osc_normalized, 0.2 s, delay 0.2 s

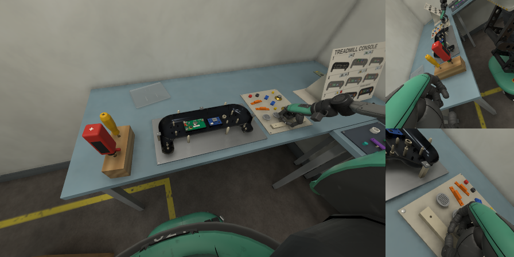R 424 -580 11, 0 0 -100, 96 27 0, 0, tips 17 35 106, 19 54 107, 6 43 73, -10 40 65, -21 39 59. L 342 460 223, -1 0 -100, -26 97 0, 16, tips 17 -25 107, 17 -68 108, 6 -43 74, -10 -41 66, -21 -39 59. Base. Head -15 47. Camera 116 -20 516, 59 -18 -79, -25 -97 2

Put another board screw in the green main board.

[0.000, 0.000, 0.026, 0.000, 0.000, 0.000, 1.00, 0.000, 0.000, 0.000, 0.001, 0.006, 0.001, 0.000, 0.000, -0.008, 0.000, 0.006, -0.006, -0.002, 0.007, -0.011, 0.000, 0.000, 0.000, 0.000, 0.000, 0.000, 0.68, 0.000, 0.000, 0.000, 0.000, 0.000, 0.000, 0.000, 0.000, 0.000, 0.000, 0.000, 0.000, 0.000, 0.000, 0.000, 0.000, 0.000, 0.000, 0.000, 0.000]
